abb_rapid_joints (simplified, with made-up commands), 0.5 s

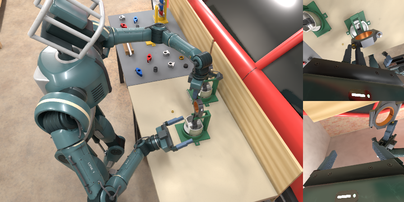R joints 33 37 -82 104 -85 -62 122, 486 -70 236, 88 30 37, -33 94 2, 110. L joints 82 25 -77 79 -98 97 35, 531 116 259, -1 -2 -100, -31 -95 2, 13. Torso joints 468. Base. Camera 392 -715 1170, -5 65 -76, 100 9 0
T_ROB_R: MoveAbsJ [33.2,36.9,-81.6,103.9,-85.5,-61.7,122.1], v10, fine, tool0;
T_ROB_R: g_MoveTo 110.0;
T_ROB_L: MoveAbsJ [82.4,25.3,-77.3,79.2,-97.6,97.4,34.6], v10, fine, tool0;
T_ROB_L: g_MoveTo 12.8;
Set_torso [467.9];
Set_base [0.0,0.0,0.0];

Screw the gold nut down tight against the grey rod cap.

T_ROB_R: MoveAbsJ [33.2,36.9,-81.6,103.9,-85.5,-61.7,122.2], v10, fine, tool0;
T_ROB_L: MoveAbsJ [83.9,25.4,-79.7,78.1,-95.9,96.2,-32.4], v20, fine, tool0;
T_ROB_L: g_MoveTo 7.8;
